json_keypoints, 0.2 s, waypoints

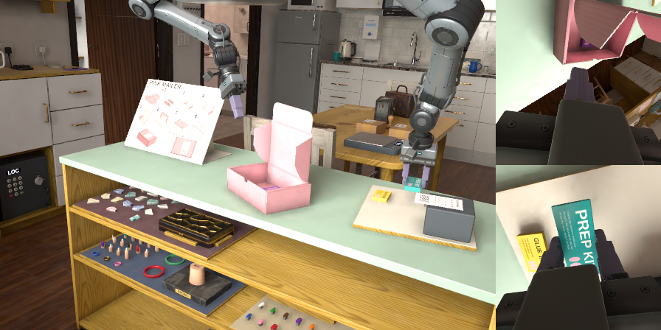R 485 -312 74, 19 9 -98, 39 -92 -1, 43. L 209 176 225, -13 -52 -85, -20 -82 53, 0. Base. Camera -761 -889 509, 66 69 -30, 73 -68 4
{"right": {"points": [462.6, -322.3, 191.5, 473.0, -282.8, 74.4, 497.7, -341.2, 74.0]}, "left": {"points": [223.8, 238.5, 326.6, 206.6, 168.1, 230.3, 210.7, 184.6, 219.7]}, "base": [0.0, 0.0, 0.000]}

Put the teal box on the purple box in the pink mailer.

{"right": {"points": [430.5, -310.6, 216.5, 445.1, -276.6, 99.3, 462.7, -326.7, 99.0]}, "left": {"points": [223.8, 238.4, 326.6, 206.7, 168.0, 230.4, 210.7, 184.4, 219.7]}, "base": [-0.1, 0.1, 0.000]}
